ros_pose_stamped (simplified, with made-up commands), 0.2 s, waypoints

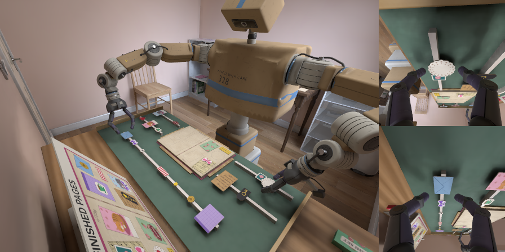R 545 -290 66, 0 42 -91, -100 1 0, 53, tips 0 -35 146, 0 34 147. L 301 336 40, -4 -47 -88, 100 -2 -3, 67, tips 0 42 146, 0 -42 147. Base. Camera 798 448 524, -58 -63 -52, -74 67 2
right_pose: {position: {x: 0.5452, y: -0.2898, z: 0.0660}, orientation: {x: -0.687, y: 0.693, z: 0.152, w: 0.154}}
right_gripper: {position: 0.0526}
right_thumb: {thumb_x: 0.0000, thumb_y: -0.0350, thumb_z: 0.1460}
right_index: {index_x: 0.0000, index_y: 0.0342, index_z: 0.1467}
left_pose: {position: {x: 0.3007, y: 0.3359, z: 0.0400}, orientation: {x: 0.689, y: 0.683, z: -0.183, w: 0.158}}
left_gripper: {position: 0.0671}
left_thumb: {thumb_x: 0.0000, thumb_y: 0.0421, thumb_z: 0.1458}
left_index: {index_x: 0.0000, index_y: -0.0416, index_z: 0.1468}
base: {forward: 0.0000, left: 0.0000, turn_left: 0.000}

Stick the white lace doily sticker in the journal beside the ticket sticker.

right_pose: {position: {x: 0.5451, y: -0.2899, z: 0.0660}, orientation: {x: -0.687, y: 0.693, z: 0.152, w: 0.154}}
right_gripper: {position: 0.0524}
right_thumb: {thumb_x: 0.0000, thumb_y: -0.0347, thumb_z: 0.1460}
right_index: {index_x: 0.0000, index_y: 0.0343, index_z: 0.1466}
left_pose: {position: {x: 0.3007, y: 0.3360, z: 0.0365}, orientation: {x: 0.690, y: 0.683, z: -0.184, w: 0.157}}
left_gripper: {position: 0.0677}
left_thumb: {thumb_x: 0.0000, thumb_y: 0.0430, thumb_z: 0.1458}
left_index: {index_x: 0.0000, index_y: -0.0420, index_z: 0.1468}
